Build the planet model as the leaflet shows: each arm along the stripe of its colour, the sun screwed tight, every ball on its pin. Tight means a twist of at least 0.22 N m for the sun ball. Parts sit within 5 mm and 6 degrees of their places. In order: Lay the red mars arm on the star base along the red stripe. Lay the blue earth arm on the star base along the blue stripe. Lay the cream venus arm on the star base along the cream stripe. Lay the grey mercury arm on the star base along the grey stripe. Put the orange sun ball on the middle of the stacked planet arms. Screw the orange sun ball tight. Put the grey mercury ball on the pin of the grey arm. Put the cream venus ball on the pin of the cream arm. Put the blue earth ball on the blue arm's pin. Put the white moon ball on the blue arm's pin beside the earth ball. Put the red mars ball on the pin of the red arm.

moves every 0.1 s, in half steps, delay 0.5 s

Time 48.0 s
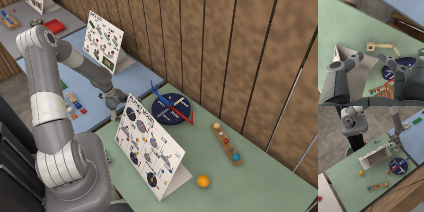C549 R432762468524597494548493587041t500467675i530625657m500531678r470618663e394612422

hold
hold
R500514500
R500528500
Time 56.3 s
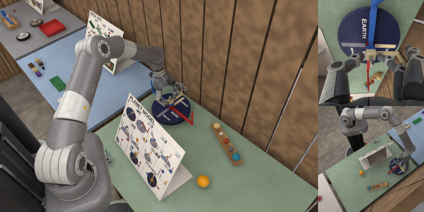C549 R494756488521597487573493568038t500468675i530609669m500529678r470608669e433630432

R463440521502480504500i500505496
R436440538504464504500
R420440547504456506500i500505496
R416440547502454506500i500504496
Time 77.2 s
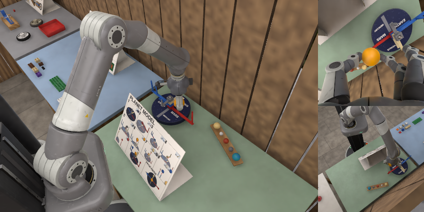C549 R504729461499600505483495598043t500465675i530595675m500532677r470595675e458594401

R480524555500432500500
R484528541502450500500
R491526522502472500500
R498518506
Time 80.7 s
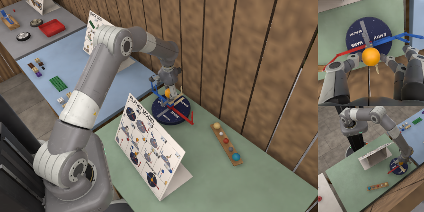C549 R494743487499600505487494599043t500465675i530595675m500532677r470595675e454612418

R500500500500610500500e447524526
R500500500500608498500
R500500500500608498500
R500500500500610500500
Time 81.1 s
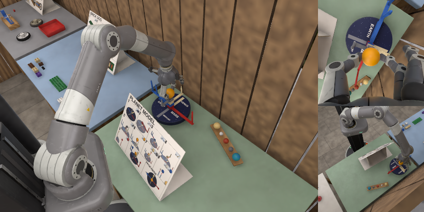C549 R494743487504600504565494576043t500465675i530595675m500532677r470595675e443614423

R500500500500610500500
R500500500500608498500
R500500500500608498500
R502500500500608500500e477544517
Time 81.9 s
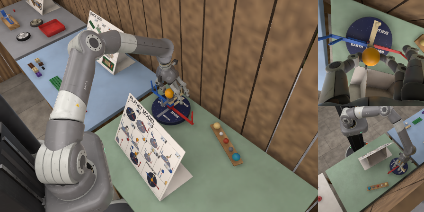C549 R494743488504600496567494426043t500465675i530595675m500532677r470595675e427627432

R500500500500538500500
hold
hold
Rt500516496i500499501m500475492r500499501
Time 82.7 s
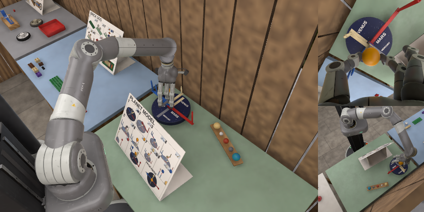C549 R494743488499600494478494403043t500466675i530595676m500532677r470595676e423636435

R500502498500494500500t500496500i500501500m500503500r500501500
R500500498500478500500t500494500i500510495m500506500r500510495
R500498498500458500500i500520489r500520489
R500498500500430500500i500519489r500519489
R500500500500406500500i500519488m500501500r500519488
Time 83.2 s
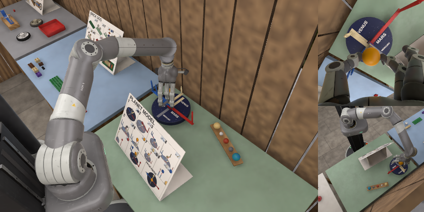C549 R494743488499600494480494402048t500463676i530595675m500535678r470595675e423636435

R500500500500398500500i500512491r500512491
R500498498500396500500i500508494r500508494e512470490
R498498498500394500500i500504497r500504497
R498498500500394500500
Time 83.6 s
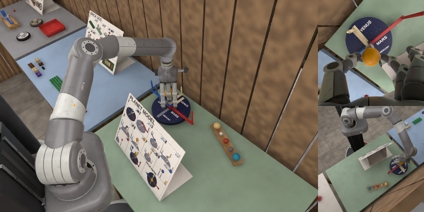C549 R494743488501600494513494401059t500458675i530611667m500540678r470611667e424633434

R500498498500394500500i500501499r500501499
R500500498500396500500
R500500498498396500500
R500498498498394500500r500503497
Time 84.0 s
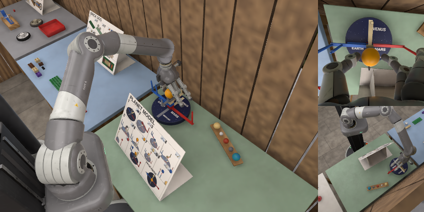C549 R494743488505600497580494441059t500458675i530624658m500540678r470624658e427626431

R500498498500396500500
R500498498500396502500
R502498498500396502500e545486478
R502500500500396500500
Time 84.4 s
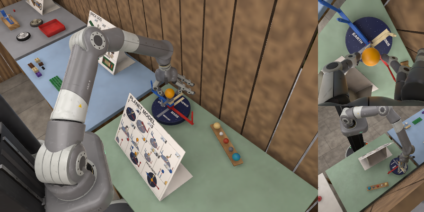C549 R494743488506600501598494519059t500458675i530624657m500540678r470622659e435618427

R500502500500394500500
R502498498500394502500
R504498498500396502500
R502498500500396500500
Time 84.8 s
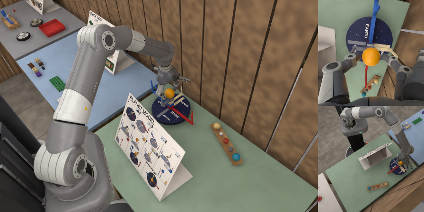C549 R494743487503600505554494584059t500458675i530625657m500540678r470623659e445613422

R500500502500396500500
R500500500500396500500e534512489
R502500500500396500500
R500500500500396500500
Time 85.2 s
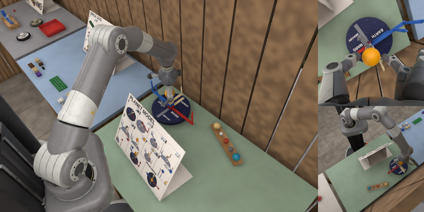C549 R494743487499600505475494597059t500458675i530625657m500540678r470623659e456612417

R500500500500396500500
R500500500500394500500
R500502500498394500500
R500500502498400500500
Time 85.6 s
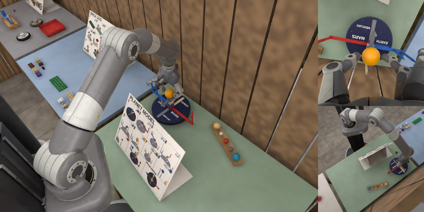C549 R494742487495600503412495548059t500458675i530625657m500540678r470623659e464615414

R500500502500418502500
R500500500500442502500
R500498498500470500500
hold
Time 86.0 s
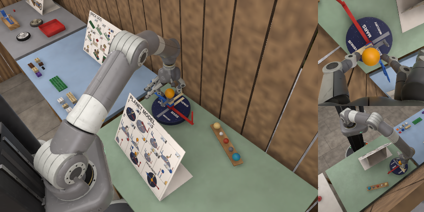C549 R494743487495600498405495469059t500458675i530625657m500540678r470623659e470618412

R500500500
hold
Rt500504500m500496500r500502498
Rt500511500m500489500
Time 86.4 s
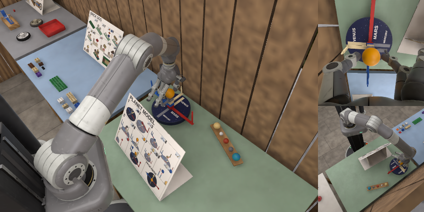C549 R494743488496600496430494429059t500458675i530625657m500540678r470623659e472620411

R500498500500502500500t500505500i500498502m500493499r500501499
R500500500t500502500i500500501m500498500r500503497
R500500500500502500500t500502500m500495499r500503497
R500500500500504500500t500510498i500497503m500484496r500500499
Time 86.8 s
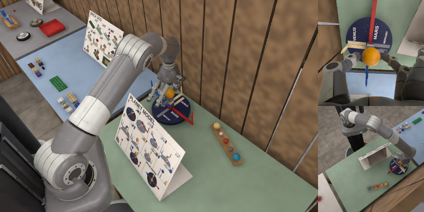C549 R494743488496600496429494429059t500458675i530625657m500540678r470623659e472620411

R500498500500506500500t500517496i500493506m500473492r500496503e492496504
R500498500500520500500t500519494i500491508m500470490r500493505
R500498500500542500500t500520494i500491507m500470490r500494505
R500498500500570500500i500492506r500496503
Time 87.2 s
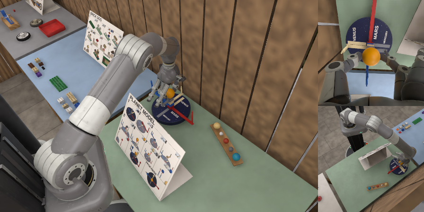C549 R494743488496600496429494430048t500463676i530624657m500535678r470621660e472620411

R500498498500594500500i500494504
R500498498500604500500i500497502r500498501
R500500500500606500500
R500500500500606498500
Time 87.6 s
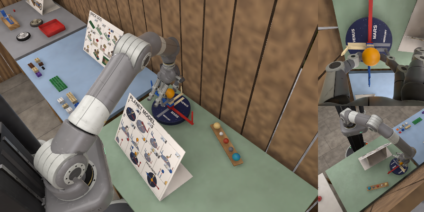C549 R494743488495600497417494444044t500466675i530615665m500532677r470611668e470620412

R500498500500606498500r500496502
R500500500500606500500r500495503e463484513
R500500500500604500500
R500500500500604500500r500495503
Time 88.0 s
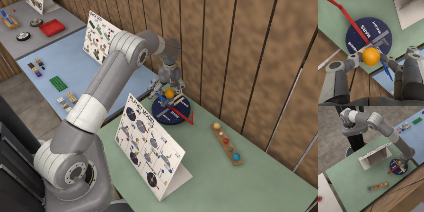C549 R494743487494600501402494517043t500466675i530606672m500532677r470608670e467617413

R500500500500606500500
R500500500500606500500
R500500500500606498500e447500524
R500500500500606498500
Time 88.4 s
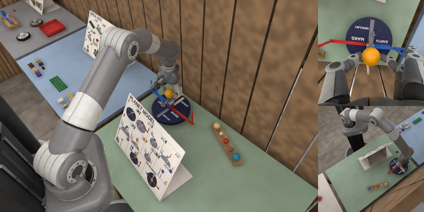C549 R494743487497600505445494583043t500466675i530606672m500532677r470604672e459613415

R500500500500604500500
R500500500500604500500
R500500500500606500500
R500500500500606500500e449528526
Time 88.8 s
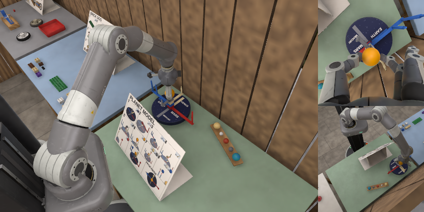C549 R494743487501600506524494597043t500465675i530606672m500532677r470601674e450612420

R502500500500606500500
R500500500500604498500
R500500500500604498500
R502500500500606500500
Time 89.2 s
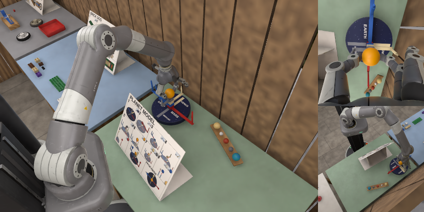C549 R494743488505600503587494549043t500466675i530605672m500532677r470601674e439615425

R502500500500606500500
R502500500500604500500
R502502500500604500500
R502502500500606500500
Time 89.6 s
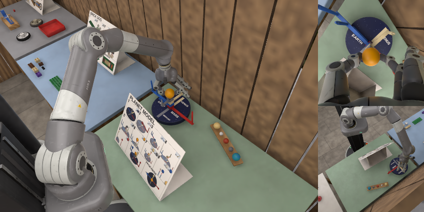C549 R494743488506600499595494470043t500465675i530605672m500532677r470601674e430622430

R502500498500602500500e484536511
R500500498500582500500
R500502500500558500500
R500502500500530500500
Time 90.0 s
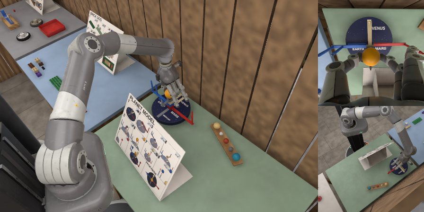C549 R494743488502600495544494410043t500466675i530605672m500532677r470601674e426630433

hold
R500500498500500500500
hold
Rt500515496i500502499m500477493
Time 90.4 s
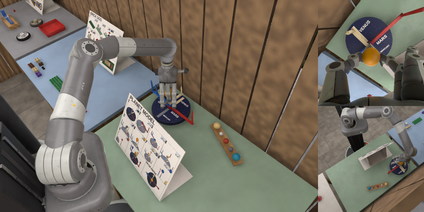C549 R494743488499600494481494402043t500466675i530605672m500532677r470601674e424636435

Rt500505499i500501500m500492498
R500500500500498500500t500499500m500501500
Rt500498500m500502500
R500502500500496500500t500497500m500503500
Rt500496500m500503500
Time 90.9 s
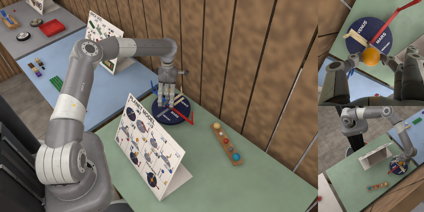C549 R494743488499600494478494403044t500465675i530606672m500532677r470601674e423637435

R500500498500494500500t500494500i500509494m500506500r500512493
R500498498500480500500i500514489m500505500r500514491
R500498500500460500500i500511492m500503500r500512492
R500500500500430500500r500513490
R500500500500404500500i500512490r500513489
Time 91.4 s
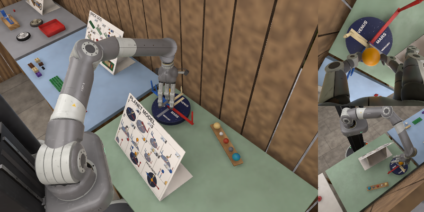C549 R494743488499600494480494402049t500463675i530605672m500536678r470601674e424637435

R500498500500396500500
R498498498500394500500r500508493
R498498498500394500500r500503497e513466486
R500498498500396500500i500503497r500505496
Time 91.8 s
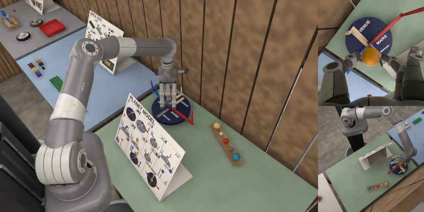C549 R494743488500600494503494400059t500458675i530613666m500540678r470611668e425634434

R500500498500396500500
R500498500500394500500
R500498498500394500500i500503497
R500498498500396500500
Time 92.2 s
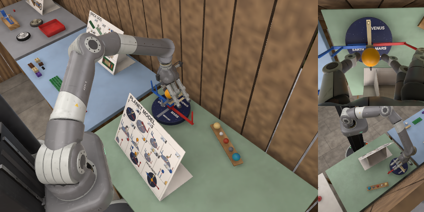C549 R494743488504600496574494433059t500458675i530623659m500540678r470621660e428626431

R500500498500396500500i500504496
R500500498500396500500e543480480
R502498498500396502500
R502498500500396502500
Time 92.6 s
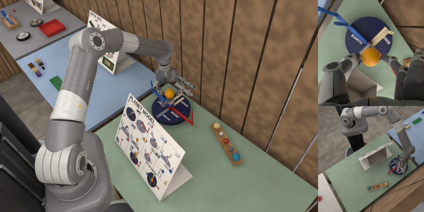C549 R494743488506600500599494509059t500457675i530622659m500540678r470623659e435618427

R502500498500396500500
R500500498500394500500
R500498500500394500500
R502498500500396500500e539508485
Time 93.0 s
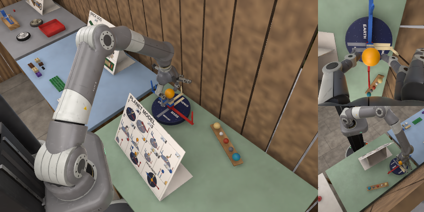C549 R494743487504600505562494578059t500457675i530622659m500540678r470623658e445613422

R502500500500396500500
R500500500500396500500
R502500500498396500500
R502500500498396500500
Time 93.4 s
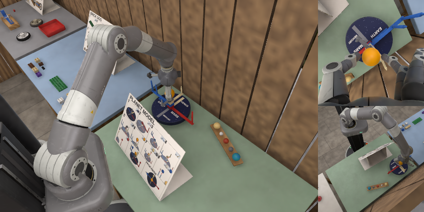C549 R494743487499600506485494599059t500457675i530622659m500540678r470623658e456612416

R500500500500394502500
R500500502500394502500
R500500500500396500500
R500500502500400500500e510512500
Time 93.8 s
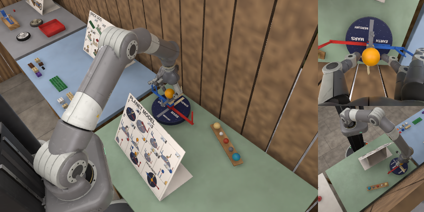C549 R494743487496600504418494557059t500457675i530622659m500540678r470623658e464615413

R500500500500418500500
R500500500500440500500
R500500500500470500500
R500500500500492500500
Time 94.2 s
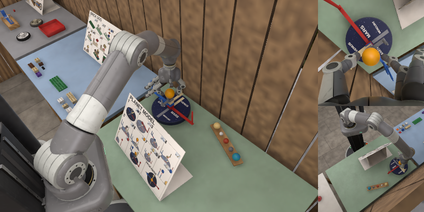C549 R494743487494600499403494479059t500457675i530622659m500540678r470623658e470619411

hold
hold
R500500500500502500500t500508500i500503497m500492500
Rt500502500i500502498m500497500r500501499
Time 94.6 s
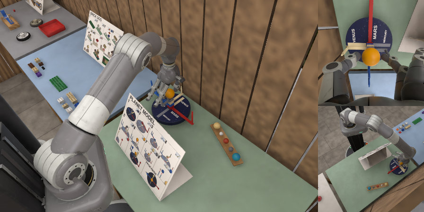C549 R495743488496600496429494430059t500457675i530622659m500540678r470623658e471620411

R500500500500504500500t500508499i500500499m500488498r500499501
Rt500504500i500503497m500496500r500502498
R500498498500502500500m500501501r500502498
R500498500500506500500t500501500m500498500
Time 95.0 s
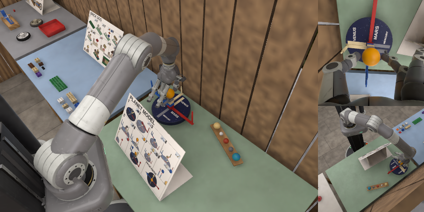C549 R495743488496600496430494429059t500457675i530622659m500540678r470623658e471620411

R500500500500522500500t500508499i500503498m500486497r500499500
R500500500500540500500t500515496i500498501m500475492r500496503
R500500500500570500500t500518495i500494505m500471491r500493506
R500498500500594500500i500492506r500494505
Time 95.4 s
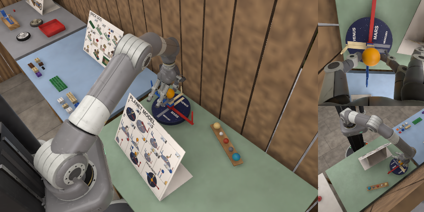C549 R494743488496600496428494431048t500463675i530619662m500534678r470623659e471620411

R500498500500604500500t500519495i500492506m500471491r500495503
R500498500500606500500i500492506r500495503
R500498500500606498500i500492505r500497502
R500498500500606498500e466482511
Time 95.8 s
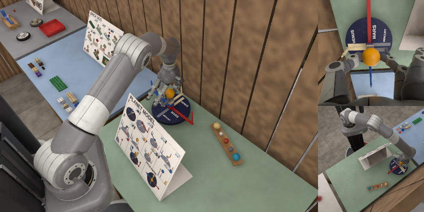C549 R494743487495600497414494450044t500465675i530619662m500533677r470616664e470619412

R500500500500604500500
R500500500500604500500i500496502m500471490r500503498
R500500500500606500500i500495503
R500500500500606498500e453492520
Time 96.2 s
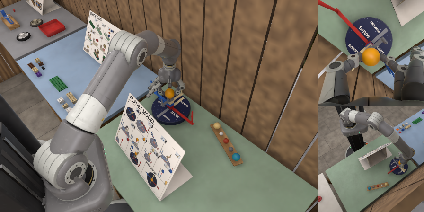C549 R494743487494600501404494527043t500466675i530611668m500532678r470606672e466616413

R500500500500606498500i500495502
R502500500500604500500
R502500500500604500500
R502500500500606500500i500496501e445510526
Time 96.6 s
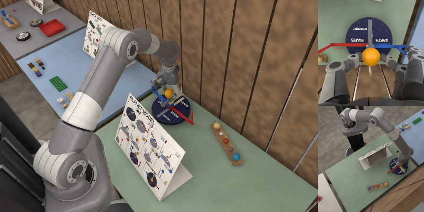C549 R494743487497600505454494589043t500466675i530604672m500532678r470606672e458613416

R500500500500606498500
R500500500500604498500
R502500498500604500500
R502500498500606500500
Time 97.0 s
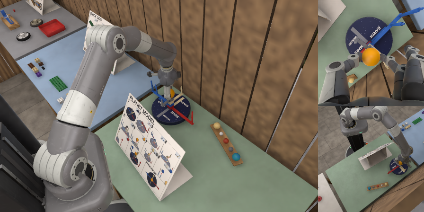C549 R494743488501600505533495594043t500466675i530598675m500532678r470605672e448613421

R502500498500606498500
R502500498500604498500
R502502498500604500500
R502502498500606500500e471542519
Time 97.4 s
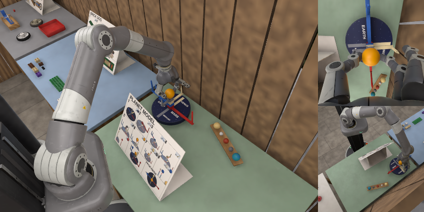C549 R494743488505600502591494540043t500466675i530594676m500532678r470605672e437617426

R500500498500606500500
R500502498498606500500
R500502498498606500500
R500502498500600500500
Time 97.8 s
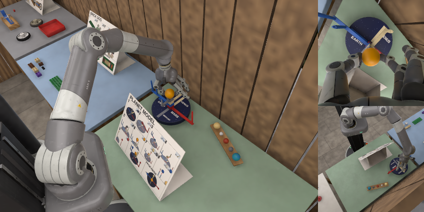C549 R494743488505600498592494461043t500465675i530594676m500532678r470605672e430624430

R500502498500582500500
R500502500500558500500
R500502500500530500500
R500500500500510500500
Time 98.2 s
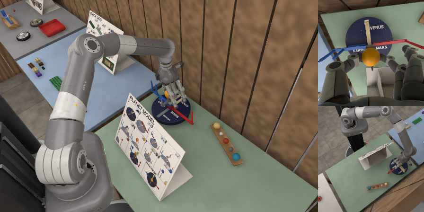C549 R494743488502600494534494406043t500465675i530594676m500532678r470605672e425633434

hold
hold
R500500500500498500500t500514496m500478494r500502499
R500502500500496500500t500505499m500492499r500501500
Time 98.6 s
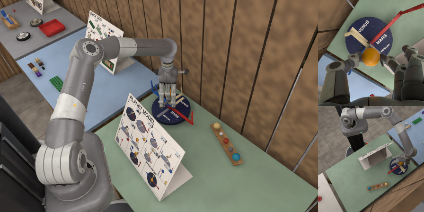C549 R494743488499600495479495402043t500466675i530594676m500532678r470605672e424636435

Rt500499500m500501500
R500502500500498500500t500498500m500502500
R500502498500496500500t500497500m500503500
R500500498500494500500t500496500m500503500
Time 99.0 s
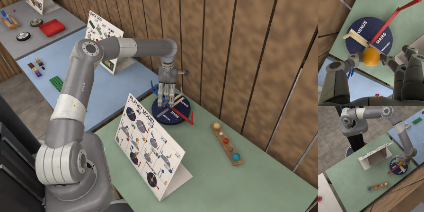C549 R494743488498600495477495403043t500466675i530594676m500532678r470605672e424636435

R500498500500478500500t500493500i500514493m500506500r500509494
R500500500500458500500i500517491m500505500r500514489
R500500500500430500500t500496500i500521488r500511492e500486496
R498498498500406500500i500515490
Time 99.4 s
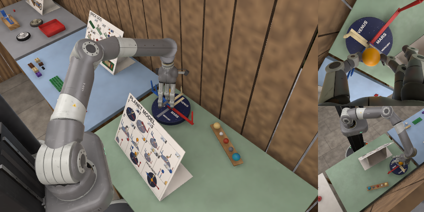C549 R494744488499600495479494402048t500464676i530594676m500535678r470605672e424636435

R498498498500396500500i500512491r500512490
R500498500500396500500i500509493
R500498500500394500500i500506495
R498498500500394500500
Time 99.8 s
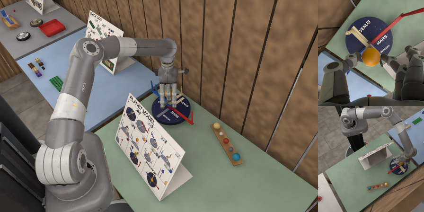C549 R494744488500600494504494400058t500458676i530607670m500540678r470612667e425634434

R500498498500396500500i500501499r500503497
R500500498500396500500
R500500498500396500500
R500498498500396500500r500503497
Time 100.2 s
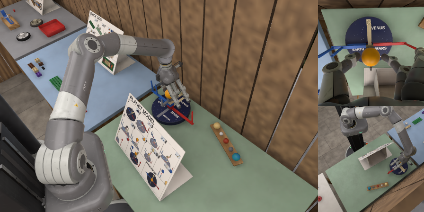C549 R494744488504600496574494433060t500457676i530623659m500540678r470621660e428626431

R500498498500394500500e539476480
R502500498500394500500r500504496
R502500498500396502500
R502498498500396502500
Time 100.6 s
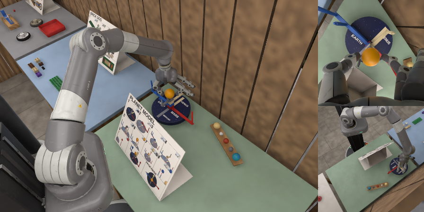C549 R494744487506600500599494508060t500457676i530625657m500540678r470622659e435618427

R502498498500396500500
R500500500500396500500
R500500500500396500500
R502500500500394500500e541506484
